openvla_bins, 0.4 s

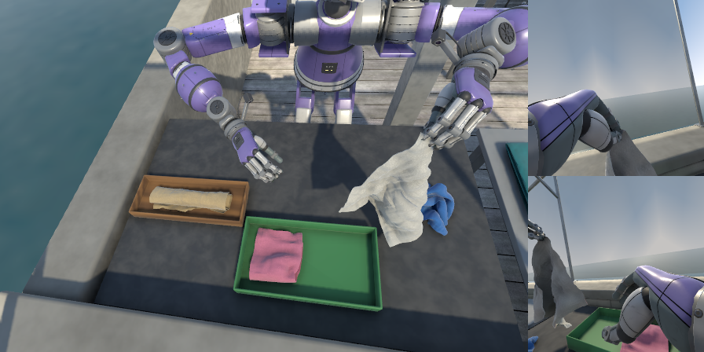R 36 -28 740, 80 54 26, -10 55 -83, 50, tips 15 15 124, 21 79 125, 4 79 125, -12 79 122. L 293 -73 500, -53 77 36, 12 -35 93, 0, tips 14 -46 122, 19 -54 125, 5 -55 124, -13 -50 122. Base. Camera 1647, -11 -52 -85

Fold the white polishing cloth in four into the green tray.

128 128 128 128 128 128 132 128 128 128 128 128 128 128 128 128 128 128 128 128 128 128 128 128 128 0 128 128 128 128 128 128 128 128 128 128 128 128 128 128 128
